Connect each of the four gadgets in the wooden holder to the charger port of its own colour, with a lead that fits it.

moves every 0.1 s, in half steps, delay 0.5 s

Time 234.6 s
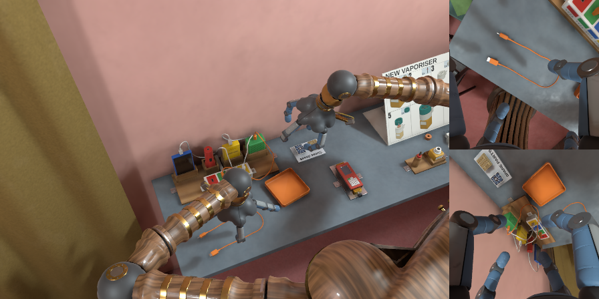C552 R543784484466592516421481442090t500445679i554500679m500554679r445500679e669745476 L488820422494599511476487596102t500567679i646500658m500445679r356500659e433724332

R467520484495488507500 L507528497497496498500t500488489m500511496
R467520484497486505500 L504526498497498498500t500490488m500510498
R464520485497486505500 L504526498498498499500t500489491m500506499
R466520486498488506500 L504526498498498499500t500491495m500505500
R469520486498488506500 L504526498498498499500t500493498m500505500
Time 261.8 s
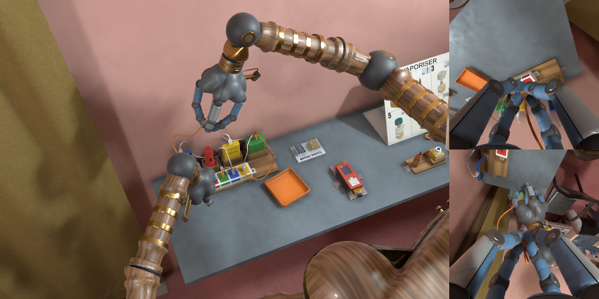C552 R478730449465591480485473405005t500489679i514500679m501513679r489500678e598713476 L464799442509596528416522451003t500512678i513500679m500490678r484501678e437742323

R558580550511526498500e559546507 L506528543499506502500
R558578550511526498500e558546504 L505534538499506502500
R557578552510526500500e558546501 L505536535499504502500
R557578552510526502500e558548497 L504540532499502502500
R557578552510526502500e561550493 L503542527500502500500
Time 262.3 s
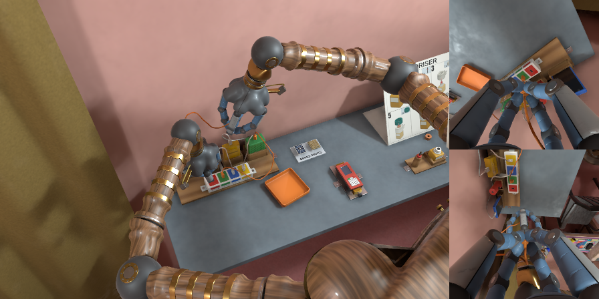C552 R492750464465594496462482409005t500489679i514500679m501513679r489500678e613722480 L466800460511597520409518462003t500512678i513500679m500490678r484501678e439737343

R555578550512524504500e556548490 L503544524
R550570544510522502500 L503542519
R543558537508520503500 L502538514500500503500
R531542526508514503500 L502528511
R522528518506510502500 L500520507
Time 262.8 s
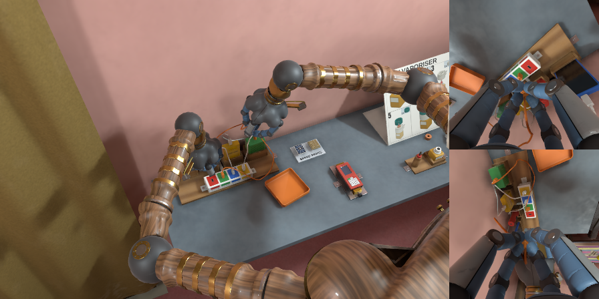C552 R507772479467593514440491420005t500489679i514500679m501513679r489500678e631735481 L467810471512598517408517466003t500512678i513500679m500490678r484501678e444739355

R513514509 L500510503
hold
hold
hold
hold
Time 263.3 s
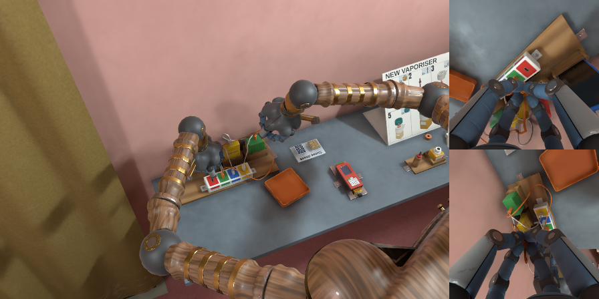C552 R519790491468590528426495433005t500489679i514500679m501513679r489500678e644747478 L467821476511598516407516467003t500512678i513500679m500490678r484501678e448743361

hold
R500498497 L501496498
hold
hold
hold
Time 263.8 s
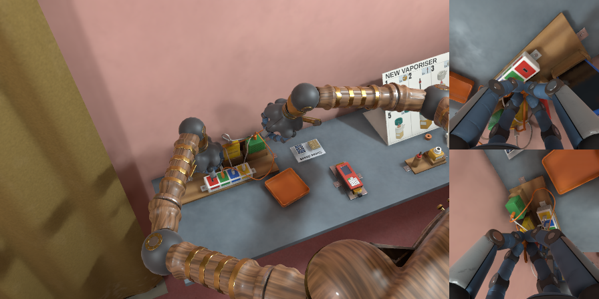C552 R521792493468590530425496434005t500489679i514500679m501513679r489500678e646748477 L467823477511598517407516466003t500512678i513500679m500490678r484501678e449744361

L502518497499500502500
L502538497498498503500
L504544498
L501538498500500503500e512512511
L502528497500500503500
L502514497
hold
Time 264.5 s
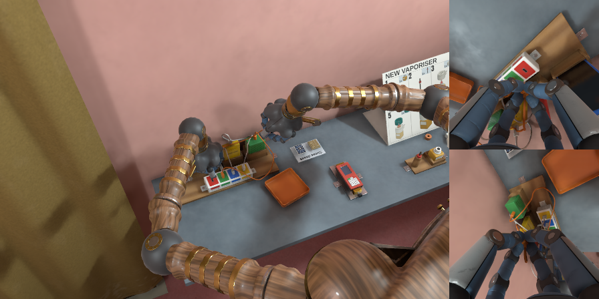C552 R521792492468590530425496434005t500489679i514500679m501513679r489500678e645748477 L467824477511598516407516466003t500512678i513500679m500490678r484501678e449745361

hold
hold
L501500498
L501504498
L503506500
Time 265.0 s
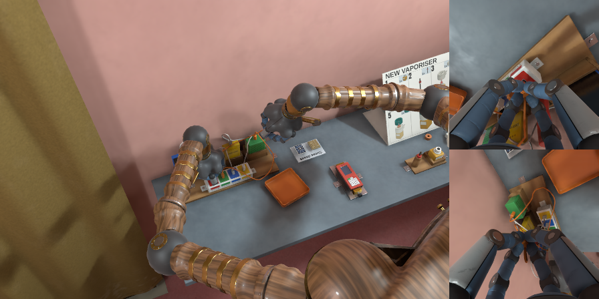C552 R521792492468590530425496434005t500489679i514500679m501513679r489500678e645748477 L467834477509598515407514466003t500512678i513500679m500490678r484501678e451748362

L503506500
L501508498
R501498498 L502510497
L502512497
L501514498
L501516498
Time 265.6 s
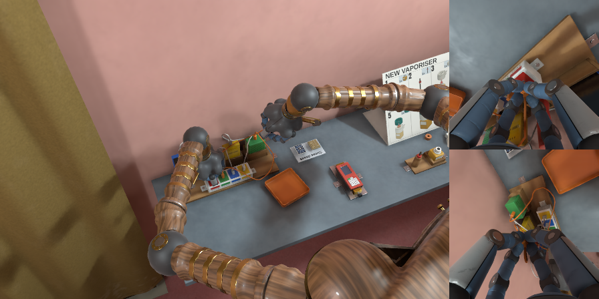C552 R521792492468590530425496434005t500489679i514500679m501513679r489500678e645748477 L467835477509598516407514466003t500512678i513500679m500490678r484501678e452749362

L502518497
L502520497
L501518496
L501522496
L501524496
